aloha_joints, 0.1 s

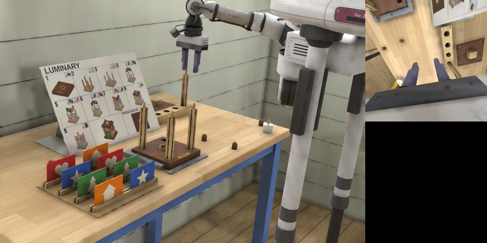R joints 59 105 -77 100 -72 100 -53, 724 -55 1074, -1 1 -100, 99 12 -1, 40. Torso joints 644. Base. Camera -516 1288 1509, 64 -69 -33, -71 -70 7
[1.028, 1.829, -1.341, 1.740, -1.261, 1.743, -0.920, 0.36, 0.644, 0.000, 0.000, 0.000]

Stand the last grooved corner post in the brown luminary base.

[0.992, 1.831, -1.389, 1.559, -1.302, 1.742, -1.083, 0.36, 0.644, 0.000, 0.000, 0.000]
